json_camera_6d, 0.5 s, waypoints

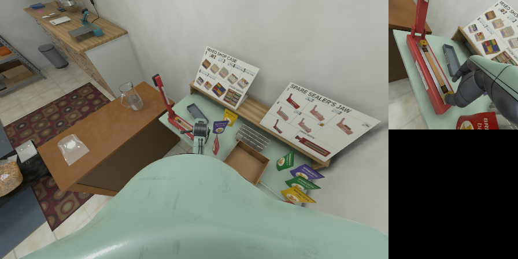R 26 16 902, 0 52 86, 12 -85 51, 25, tips 19 25 149, 19 88 150, 8 52 89, -13 48 80. Camera 1644, 0 -51 -86
{"arm": {"position": [0.026, 0.016, 0.902], "rotation": [-0.993, -0.102, 0.061, 0.119, -0.851, 0.512], "gripper": 0.025, "thumb": [0.019, 0.025, 0.149], "index": [0.019, 0.088, 0.150], "middle": [0.008, 0.052, 0.089], "ring": [-0.013, 0.048, 0.080]}}

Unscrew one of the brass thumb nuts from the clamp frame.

{"arm": {"position": [-0.051, -0.041, 0.936], "rotation": [-0.782, -0.534, 0.321, 0.623, -0.668, 0.406], "gripper": 0.025, "thumb": [0.020, 0.025, 0.149], "index": [0.020, 0.088, 0.150], "middle": [0.008, 0.052, 0.089], "ring": [-0.013, 0.048, 0.079]}}
